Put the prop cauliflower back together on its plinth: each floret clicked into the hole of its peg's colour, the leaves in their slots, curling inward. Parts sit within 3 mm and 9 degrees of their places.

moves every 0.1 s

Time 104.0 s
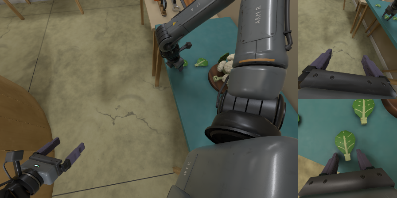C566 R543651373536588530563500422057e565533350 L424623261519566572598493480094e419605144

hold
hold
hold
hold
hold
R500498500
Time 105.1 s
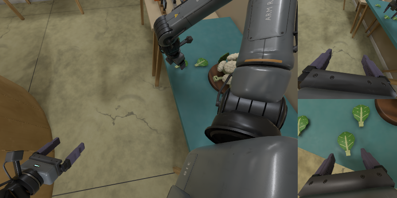C566 R540640371535589529564500423081e567527347 L424623261519566573598493480094e419605144

R500489500485482499500
R502494501482477499500
R502498502481473500500e517496493
R502499503482472502500
R503499503482472503500
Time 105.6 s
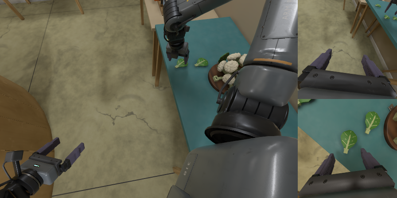C566 R541636372526596513591481462081e577524343 L424623261519566573598493480094e419605144

R504499504483471504500
R504499505484471506500
R505500505484471507500
R505500505485471508500
R506499505486471509500
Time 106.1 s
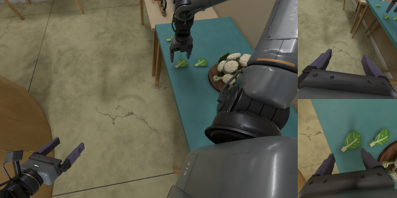C566 R543636374513599493597489521081e583524341 L424623261519566573598493480094e419605144

R506499506487470510500e499496499
R506500507488471512500e497497500
R506500507489471513500 L500500500
R507500507490471514500
R507499507491472515500
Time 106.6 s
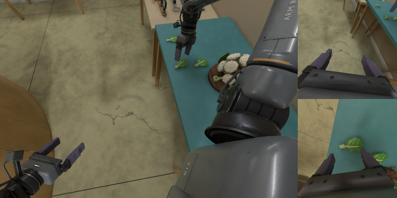C566 R547636378499596474570520569081e581524341 L424623261519566573598493480094e419605144

R506500507491472516500
R506500507492472518500
R507500506493473519500
R506499506494474520500
R506500506495474521500
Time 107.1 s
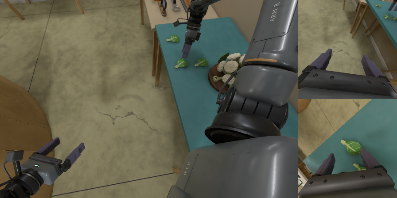C566 R550636382485588456515546587081e576527345 L424623261519566573598493480094e419605144

R505500506496475522500
R505500505496476523500
R505500505497477524500
R504500505498478524500
R504500504499478525500
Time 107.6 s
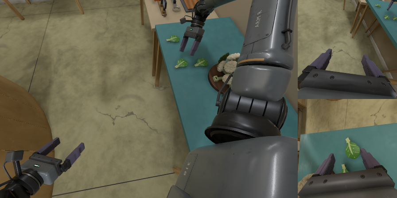C566 R553635385472576441455544577081e574536349 L424623261519566573598493480094e419605144

R503500503500479526500
R503500502500481527500
R502501502500483526500
R502502501501486523500
R500503500501490518500
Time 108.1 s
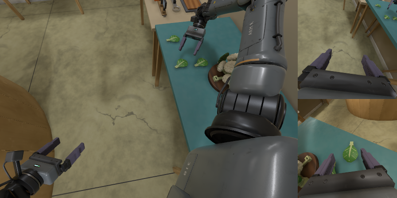C566 R555636386462560430417511554081e579548352 L424623261519566572598493480094e419605144

R499503499501494512500
R500502498500497506500
R499501499
hold
R500501500500500500500
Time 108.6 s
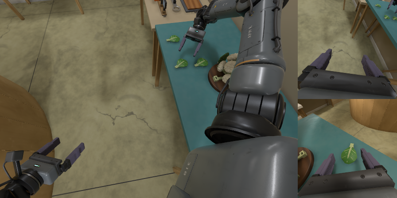C566 R554637385460556427413501549081e581553352 L424623261519566572598493480094e419605144

hold
R500500500
R499502499
R496508494
R494515489
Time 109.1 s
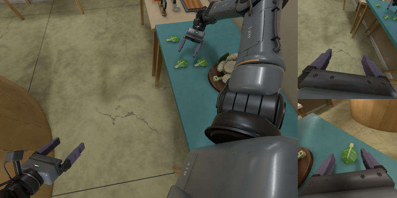C566 R554638384460556427413500549081e581553352 L424623261519566573598493480094e419605144

R493520485
R492521485501500500500
R492519487
R494514490
R497508495
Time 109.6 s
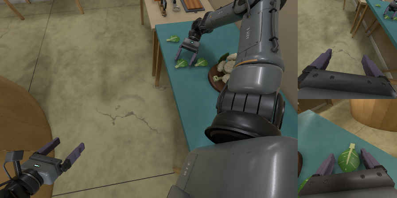C566 R550649377460556428413500549081e581554353 L424623261519566572598493480094e419605144

R499503498
R500501500
hold
hold
R500500500500500500497
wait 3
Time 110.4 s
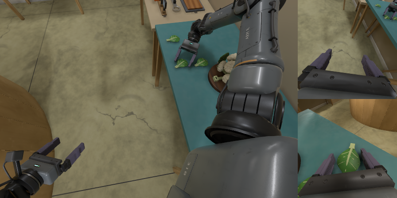C566 R549649377460556428413500549077e581554353 L424623261519566573598493480094e419605144

R500500500500500500496
R500500500500500500497
hold
R500500500500500500497
hold
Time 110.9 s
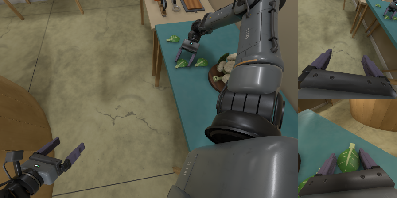C566 R549649377460556428413500549072e581554353 L424623261519566572598493480094e419605144

R500500500500500500497
hold
R500500500500500500497
hold
R500500500500500500497
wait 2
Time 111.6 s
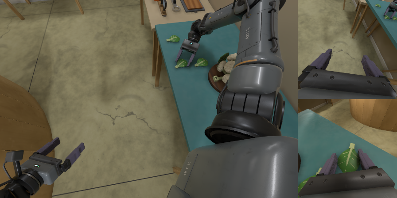C566 R549649377460556428413500549064e581554353 L424623261519566573598493480094e419605144

R500500500500500500497
hold
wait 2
R500491500500500500497
R500482500500500500496
R500475500500500500508
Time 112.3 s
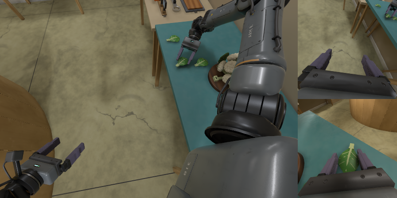C565 R554646376461556427412500548060e587553352 L431624259518566573598493482094e427606142

R500470497
R500463492500500500497
R501457486
R501455482499500500496
R501456480499500500508
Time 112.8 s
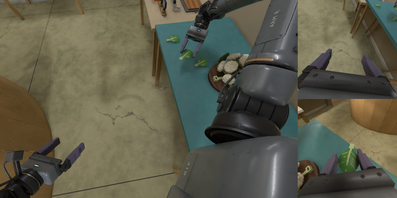C566 R550622370459556428413500549060e586533344 L424623261519566573598493480094e419605144

R501457478
R501457478
R501460480499499501497
R501465482
R500473486
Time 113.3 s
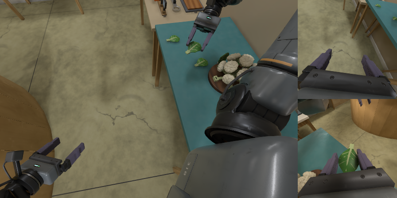C566 R550601359459556428413499549058e591516330 L424623261519566573598493480094e419605144

R500481490500500500508
R500490495
R500495498500500500508
hold
hold
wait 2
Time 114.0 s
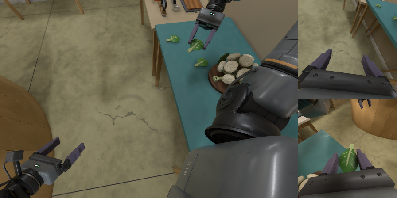C566 R550597357459556428413499549057e592512326 L424623261519566572598493480094e419605144

hold
B500502497
B503506488
B507511476
B511516465
B514521454
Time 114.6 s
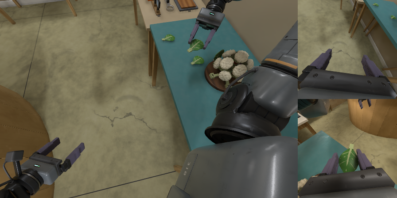C566 R552596356459556428413499549056e594512325 L425622261520566572598493480094e420604144

B517526444
B519530436
B521532431
B523533427
B523533425
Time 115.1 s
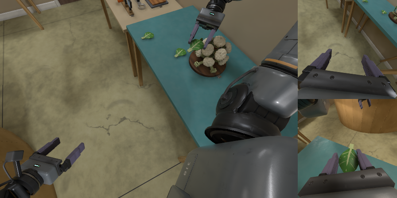C565 R555598357458556429413499550056e597513326 L428624263520566572598493479094e421606146

B523533426
B522532428
B521531432
B519528439
B516524448
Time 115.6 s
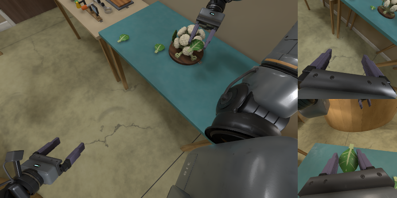C565 R554598356458556429414499551056e596513325 L426624263521566572597493479094e419606146

B512519458
B509514468
B505509480
hold
hold
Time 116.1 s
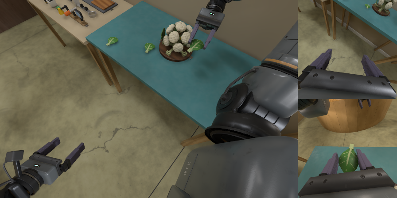C566 R555594359460556427412499547056e598510329 L431620261518566573598493482094e428602144

hold
hold
hold
hold
hold
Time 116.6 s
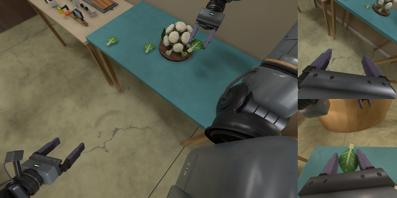C566 R555594359460556427412499547056e598510329 L431620261518566573598493482094e428602144

hold
R498493506499505497500
R496484512497511493500
R495477516495517488500
R494473518494522485500
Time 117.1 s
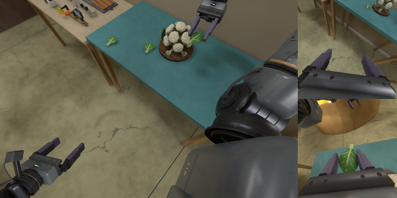C566 R554586364454558433424514564056e602510327 L431620262518566573598493482094e428602144

R495472517492526485500
R497473516491527485500
R499476514489527485500
R500478513488527486500
R502481512488527487500
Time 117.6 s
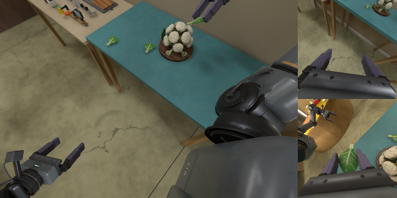C566 R553573372440562448473545585056e610512320 L431620262518566573598493482094e428602144

R503484512487527488500
R505487512486526488500
R506490511485526489500
R507492511485527490500
R508495511484527491500
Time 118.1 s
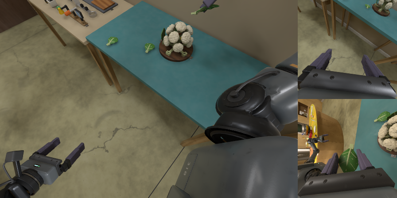C566 R556567379431563465526567569056e617515317 L431620261518566573598493482094e428602144

R509498512483526492500
R509501512483526492500
R510504513482526493500e510517504
R512506513482526494500e510519505
R513510514482526494500
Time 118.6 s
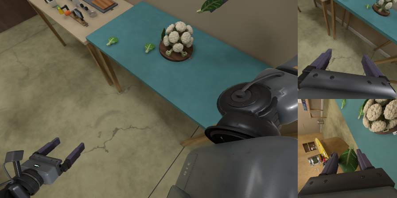C566 R562568386425563480560577520056e623524318 L431620262518566573598493482094e428602144

R514513516481526495500
R514517517480525496500
R515520518480525496500
R516524520480526497500e507520504
R517528522481526498500
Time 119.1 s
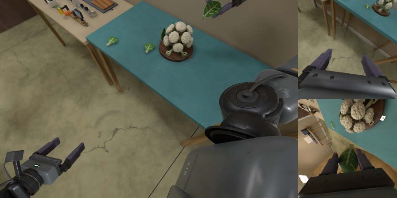C566 R570580396423563493560569460056e627535321 L431620262518566573598493482094e428602144

R518534525481525498500
R518538527480525499500
R518540528481523499500
R517542528483521499500
R515543528485519500500
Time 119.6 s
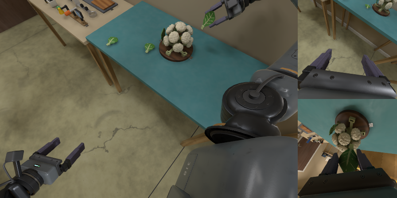C566 R580602411423564504533546418056e625548329 L431620262518566573598493482094e428602144

R513543528487517500500
R510542527490514500500
R505540524492511500500
R493532514495507500500
R483523503
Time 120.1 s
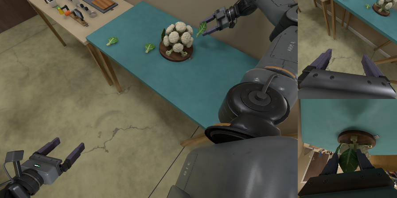C566 R581622422424564509515531406056e616560340 L431620262518566573598493482094e428602144

R480516497
R483512496500500500500
R490506498
R496502499
R499501500
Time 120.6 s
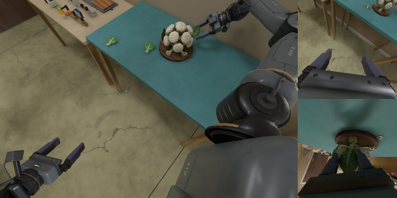C566 R574627421424565510515531406056e619565338 L431620262518566573598493482094e428602144

hold
hold
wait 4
R499499501
hold
R500500500
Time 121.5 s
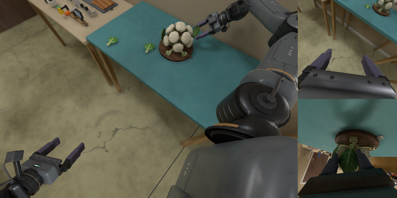C566 R574627421424565509515531406056e619565338 L431620262518566573598493482094e428602144

hold
R499501499
R495503499501501498500
R493505498501501497500
R495505498
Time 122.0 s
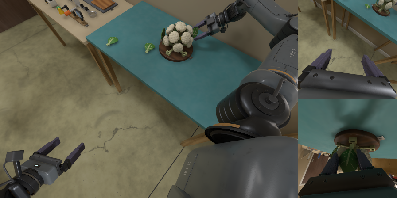C566 R572628421426566511515532406056e620566337 L431620261518566573598493482094e428602144

R497505499500500499500
R499505500
R500506500
R500507500
R500507500
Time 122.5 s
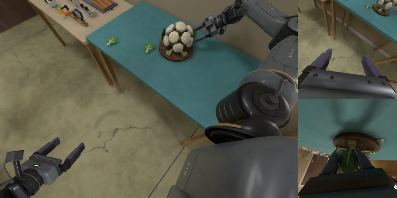C566 R572632420426567511515532406056e620567337 L431620261518566573598493482094e428602144

R500506500
R500505500
R500504500
hold
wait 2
R500500500500500500522
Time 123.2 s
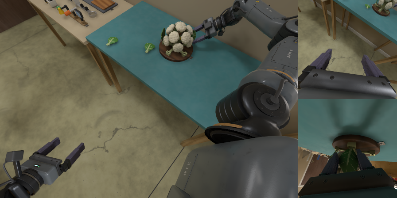C566 R572634420426567511515532406057e620567337 L431620262518566573598493482094e428602144

R501500500
R507500502
R513500503
R515500503
R513500503
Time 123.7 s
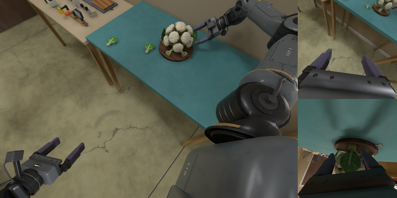C566 R577634422427567511515532406078e619566338 L431620262518566573598493482094e428602144

R507500502
hold
hold
R502500493500501499460
R503500487501501499460
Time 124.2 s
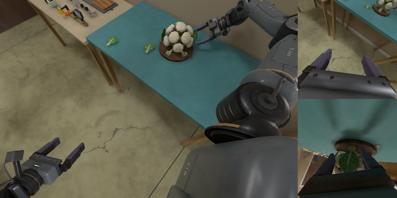C566 R579634420427568511515532406078e620566337 L431620262518566573598493482094e428602144

R502500485500500500460
R498499487e509506490
R494499493
R491500497500500500465
R493500498
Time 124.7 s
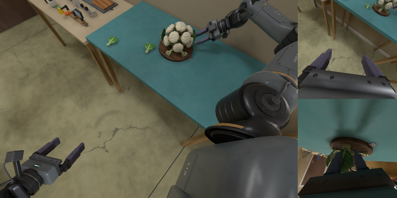C566 R576634415427567511515532406038e625568332 L431620262518566573598493482094e428602144

R496500499
R500500500
R502500501
R504500501
R504500501
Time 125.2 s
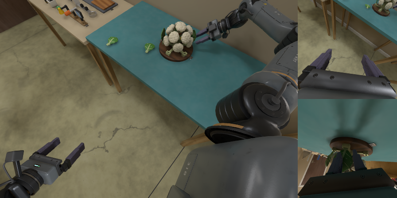C566 R577634416427567511515532406034e625568332 L431620262518566573598493482094e428602144

R505500501
R505500501
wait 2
R500500500
hold
R502499500500500500540
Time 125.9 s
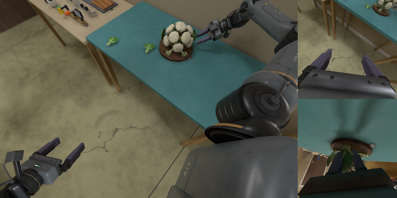C566 R579634416427567511515532406034e625568332 L431620262518566573598493482094e428602144

R508497501500500500540
R516494501500500500540
R522491501500500500540
R524487500500500500530
R519476494
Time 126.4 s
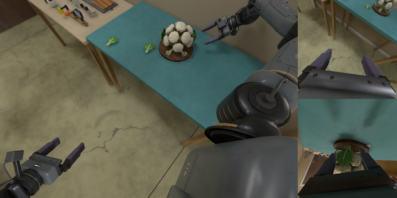C566 R588628416427567512515532406078e624564333 L431620262518566573598493482094e428602144

R511465487
R503458483
R497455483e515480479
R493454484e512479480
R492453484e509477481
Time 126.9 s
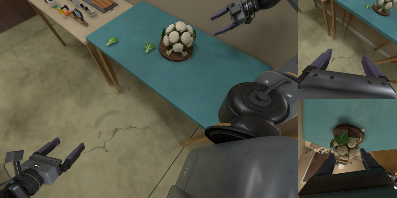C566 R588604407427568512515532406078e631553323 L431620262518566573598493482094e428602144

R492453485e506476483
R492454486e503475485
R492453487e500474487
R493453488e498475489
R494457490e497477490
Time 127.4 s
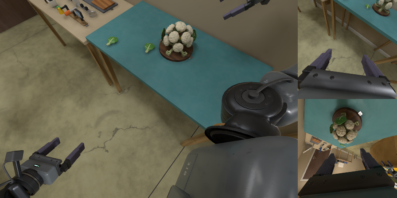C566 R584578400427568512515532406078e633539314 L431620262518566573598493482094e428602144

R494462491e496476490
R495470493e496480492
R497479495
R498488498
R500495499
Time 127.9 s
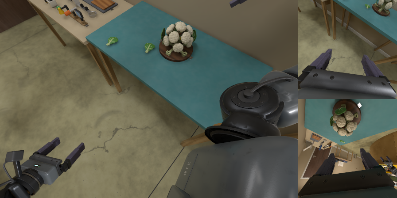C566 R582566397427568511515532406078e631531311 L431620262518566573598493482094e428602144

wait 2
R500500500
hold
B500500501
B499498507
B497494517
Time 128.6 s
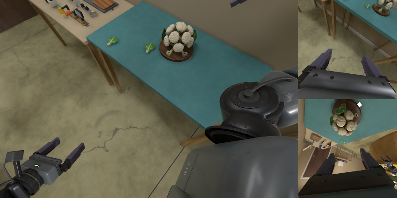C566 R582566397427567511515532406078e631531311 L431620261518566573598493482094e429602144

B495490529
B493487541
B491484552
B490481560
B489478566
